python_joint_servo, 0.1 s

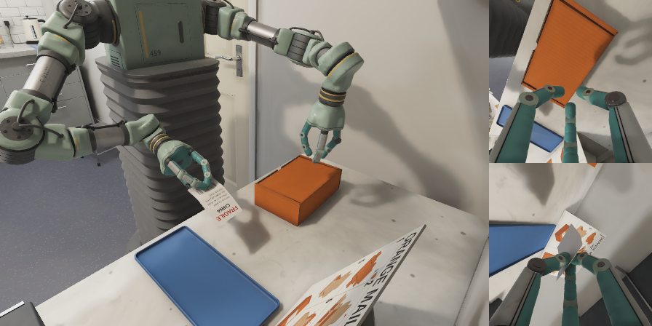R joints 50 43 -101 130 118 102 -115, 488 -146 155, 95 11 -31, 30 4 95, 0, tips 0 -8 147, 5 3 146, -5 3 145. L joints 75 20 -73 64 121 -123 -28, 585 148 172, -14 -2 -99, 37 93 -7, 23, tips 0 19 146, 17 -10 146, -17 -10 146. Torso joints 396. Base. Camera 993 -443 538, -67 56 -49, 65 76 -1
right.servo_j([0.874, 0.748, -1.766, 2.263, 2.054, 1.781, -2.005])
right.gripper.move(0.000)
right.move_thumb(0.000, -0.008, 0.147)
right.move_index(0.005, 0.003, 0.146)
right.move_middle(-0.005, 0.003, 0.145)
left.servo_j([1.313, 0.347, -1.277, 1.109, 2.108, -2.145, -0.486])
left.gripper.move(0.023)
left.move_thumb(0.000, 0.019, 0.146)
left.move_index(0.017, -0.010, 0.146)
left.move_middle(-0.017, -0.010, 0.146)
torso.move(0.396)
base.move(0.000, 0.000, 0.000)

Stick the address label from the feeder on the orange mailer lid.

right.servo_j([0.842, 0.495, -1.722, 2.170, 2.002, 1.955, -2.178])
right.gripper.move(0.011)
right.move_thumb(0.000, 0.010, 0.136)
right.move_index(-0.013, -0.007, 0.132)
right.move_middle(0.013, -0.007, 0.132)
left.servo_j([1.313, 0.347, -1.277, 1.110, 2.108, -2.144, -0.486])
left.move_thumb(0.000, 0.020, 0.146)
left.move_middle(-0.017, -0.010, 0.147)
